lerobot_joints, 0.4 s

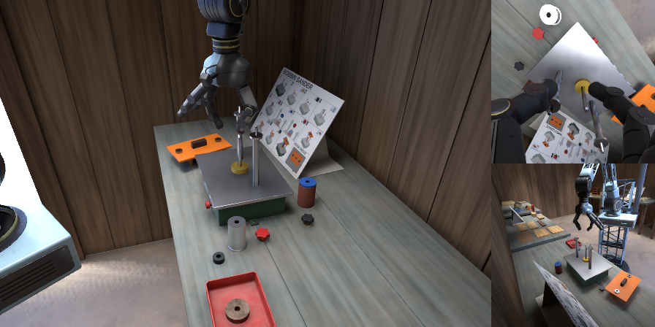R joints 29 16 26 115 -9 50 -102, 606 -60 304, 1 0 -100, -24 97 0, 40, tips 0 -33 176, 30 124 157, 0 31 178, -30 125 157. Torso joints 468. Camera 56 -635 663, 62 59 -52, 68 -73 -1
{"j1.pos": 28.8, "j2.pos": 15.5, "j3.pos": 25.9, "j4.pos": 115.5, "j5.pos": -8.6, "j6.pos": 50.1, "j7.pos": -101.9, "grip.pos": 26, "thumb_x.pos": 0.0, "thumb_y.pos": -32.6, "thumb_z.pos": 175.6, "index_x.pos": 30.3, "index_y.pos": 124.4, "index_z.pos": 157.1, "middle_x.pos": 0.0, "middle_y.pos": 30.7, "middle_z.pos": 178.1, "ring_x.pos": -30.3, "ring_y.pos": 124.7, "ring_z.pos": 156.9, "t1.pos": 468.5}

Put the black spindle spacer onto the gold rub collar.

{"j1.pos": 33.6, "j2.pos": 14.5, "j3.pos": 23.7, "j4.pos": 126.6, "j5.pos": -9.2, "j6.pos": 40.2, "j7.pos": -107.5, "grip.pos": 26, "thumb_x.pos": 0.0, "thumb_y.pos": -32.5, "thumb_z.pos": 175.7, "index_x.pos": 30.3, "index_y.pos": 124.7, "index_z.pos": 156.8, "middle_x.pos": 0.0, "middle_y.pos": 30.1, "middle_z.pos": 177.5, "ring_x.pos": -30.3, "ring_y.pos": 124.5, "ring_z.pos": 157.1, "t1.pos": 468.5}
